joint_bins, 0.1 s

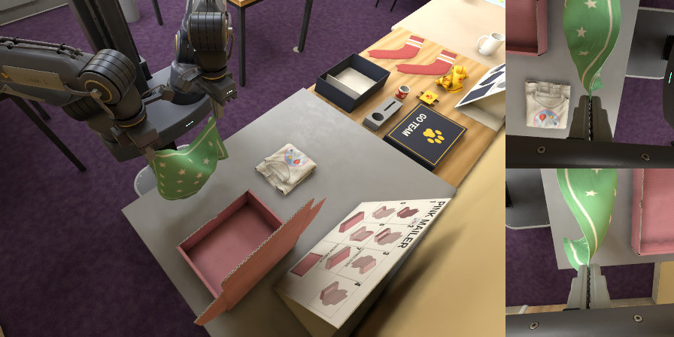R joints 26 21 58 90 -35 90 -54, 426 -178 311, 0 0 -100, 100 0 0, 2. L joints -29 26 8 82 -20 85 -49, 428 32 312, 0 0 -100, -100 0 0, 1. Torso joints 505. Base. Camera 867 -265 832, -39 39 -83, 68 73 2

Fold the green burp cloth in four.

129 128 128 128 128 128 127 0 128 128 128 129 128 128 128 1 128 128 128 128
